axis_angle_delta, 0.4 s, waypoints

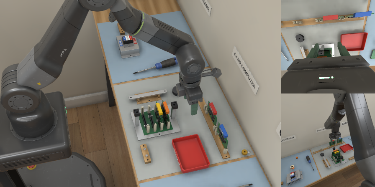R 610 -83 125, 11 0 -99, 1 -100 0, 64. Base. Camera 255 -790 1121, 15 62 -77, 97 -24 0

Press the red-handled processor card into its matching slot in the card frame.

position: 3.7 -1.7 0.0; rotation: -0.02 -1.00 0.00 3.4
base: 0.0 0.0 0.0
